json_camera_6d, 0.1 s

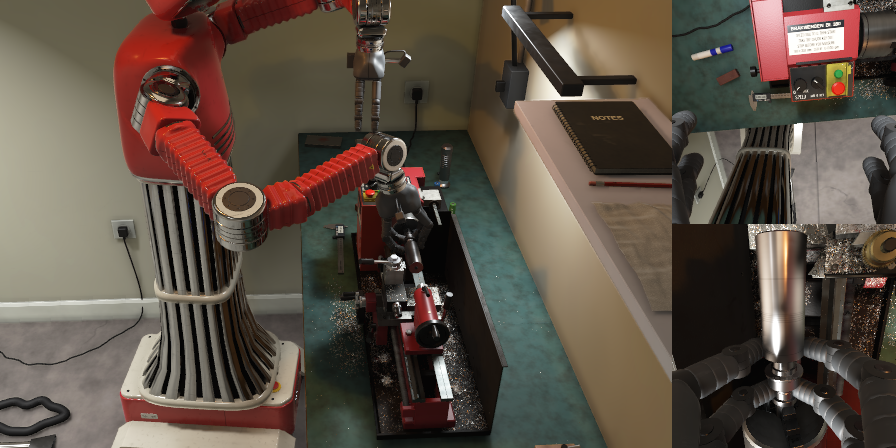R 162 38 1612, 29 78 56, -96 27 12, 23, tips 19 -20 146, 18 20 146, -18 12 146, -18 -13 145. L 72 -259 1681, -1 82 57, -7 56 -82, 126, tips 18 74 147, 18 -74 147, -18 -74 147, -18 74 147. Camera 1128, 1 -83 -56
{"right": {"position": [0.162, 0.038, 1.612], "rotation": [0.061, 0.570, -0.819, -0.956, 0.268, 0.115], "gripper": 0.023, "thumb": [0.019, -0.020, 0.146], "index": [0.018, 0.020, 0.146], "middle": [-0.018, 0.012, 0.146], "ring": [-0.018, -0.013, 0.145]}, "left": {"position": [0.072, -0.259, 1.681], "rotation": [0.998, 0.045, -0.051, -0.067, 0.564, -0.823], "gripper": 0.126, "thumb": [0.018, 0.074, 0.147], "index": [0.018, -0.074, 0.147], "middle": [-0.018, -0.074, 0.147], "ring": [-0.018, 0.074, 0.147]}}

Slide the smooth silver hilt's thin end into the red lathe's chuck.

{"right": {"position": [0.161, 0.026, 1.627], "rotation": [0.074, 0.574, -0.816, -0.955, 0.275, 0.107], "gripper": 0.009, "thumb": [0.018, 0.014, 0.128], "index": [0.018, -0.025, 0.117], "middle": [-0.018, -0.032, 0.114], "ring": [-0.018, 0.029, 0.117]}, "left": {"position": [0.072, -0.261, 1.683], "rotation": [0.998, 0.043, -0.052, -0.067, 0.562, -0.824], "gripper": 0.126, "thumb": [0.018, 0.074, 0.147], "index": [0.018, -0.074, 0.147], "middle": [-0.018, -0.074, 0.147], "ring": [-0.018, 0.074, 0.147]}}
